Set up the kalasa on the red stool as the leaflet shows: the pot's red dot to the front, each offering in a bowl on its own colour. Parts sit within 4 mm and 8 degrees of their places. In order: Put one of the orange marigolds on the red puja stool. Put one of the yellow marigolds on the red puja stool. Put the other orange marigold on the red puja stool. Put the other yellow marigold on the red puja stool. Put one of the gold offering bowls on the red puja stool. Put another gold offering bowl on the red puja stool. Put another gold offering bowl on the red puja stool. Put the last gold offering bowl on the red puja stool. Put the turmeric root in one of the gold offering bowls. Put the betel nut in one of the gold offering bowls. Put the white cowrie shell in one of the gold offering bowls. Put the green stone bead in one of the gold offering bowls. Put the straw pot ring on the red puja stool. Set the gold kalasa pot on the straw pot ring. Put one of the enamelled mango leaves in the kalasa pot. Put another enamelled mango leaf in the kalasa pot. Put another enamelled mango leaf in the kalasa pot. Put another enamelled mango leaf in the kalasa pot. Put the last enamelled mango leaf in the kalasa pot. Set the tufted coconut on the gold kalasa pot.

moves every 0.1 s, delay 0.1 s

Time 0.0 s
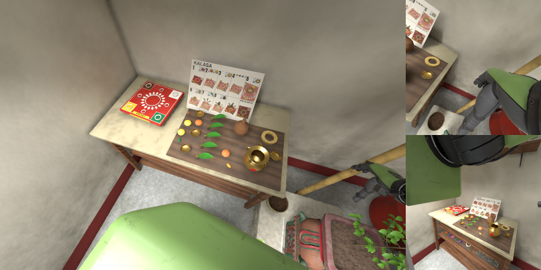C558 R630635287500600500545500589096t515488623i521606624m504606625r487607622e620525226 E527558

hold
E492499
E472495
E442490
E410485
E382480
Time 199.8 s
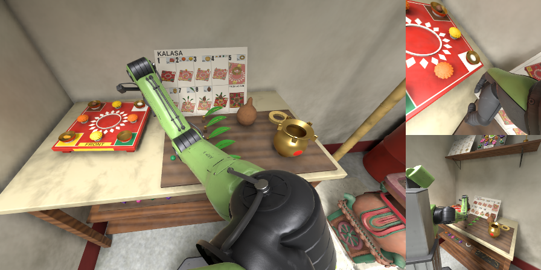C545 R447606388519596481468524591016t517525607i517569608m506544574r490540566e488595332 E450545

R500475500e499477501
R500474500e499477501
R500478499e500479500
R499479500e500479500
R499479500e500479500
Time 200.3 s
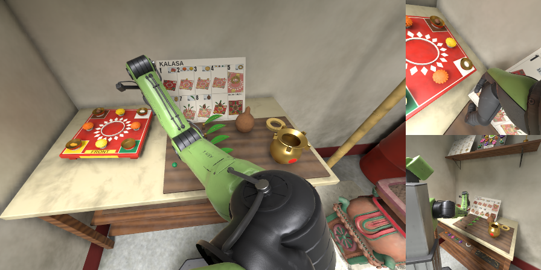C545 R447605388519596481468524591016t517525607i517569608m506544574r490540566e488594332 E450545

R500479500e500480500
R500481500e500481500
R500480500e500480500
R500480499e500480500
R500479499e500480500
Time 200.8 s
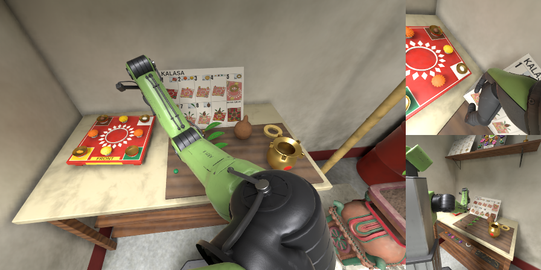C545 R447605388519596481468524591016t517525607i517569608m506544574r490540566e488594332 E450545

R500480500e500480500
R499479500e500479500
R500478500e500478500
R500479500e500479500
R500479500e500480500
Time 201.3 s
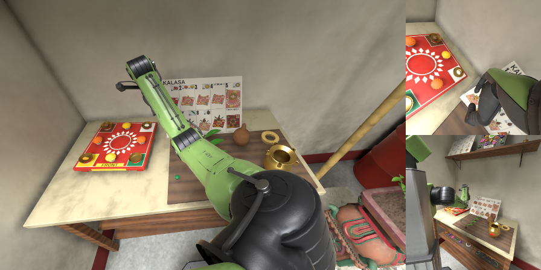C545 R447605388519596481468524591016t517525607i517569608m506544574r490540566e488594332 E450545

R500480500e500480500
R500480500e500480500
R500481500e500481500
R500480500e500481500
R500480500e500480500
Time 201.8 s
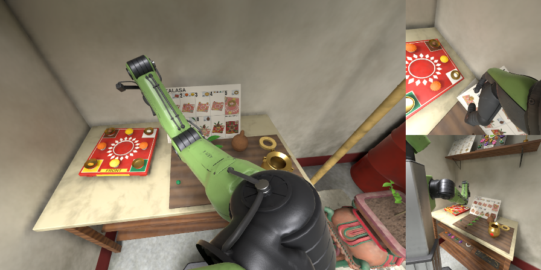C545 R447605388519596481468524591016t517525607i517569608m506544574r490540566e488594332 E450545

R500480500e500480500
R499481499e500481499
R499480499e500480500
R500479500e500479500
R500478500e500479500
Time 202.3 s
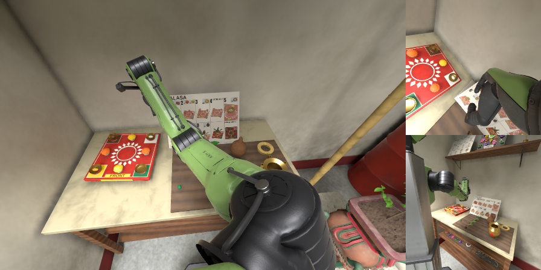C545 R447605388519596481468524591016t517525607i517569608m506544574r490540566e488595332 E450545

R500479500e500479500
R500481500e500480499
R500485500e501483499
R500489500e501487499
R500494499e500492499
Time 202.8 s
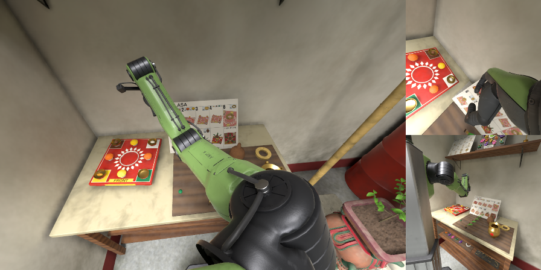C545 R447606388519596481468524592016t517525607i517569608m506544574r490540566e488595332 E450545

R500497499
hold
hold
R501507498501500500500
R503517494501499499500
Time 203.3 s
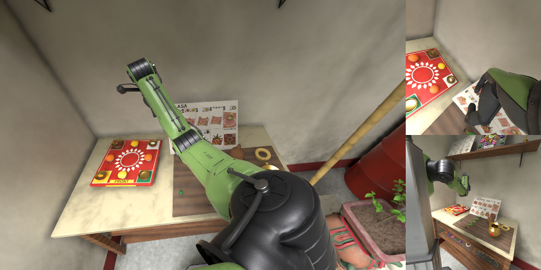C545 R447607388519596482468524592016t517525607i517569608m506544574r490540566e488594331 E450545

R506534486502498499500
R509548480504498499500
R512556474505497500500
R514557471505496501500
R516558468505496502500
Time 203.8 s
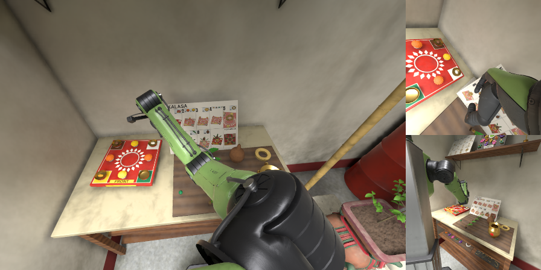C545 R452631378521597489464518591016t517525607i517569608m506544574r490540566e498612322 E450545

R517556466505496503500
R518554463504496505500
R519552461503495506500
R521550459503495506500
R523548457502496507500
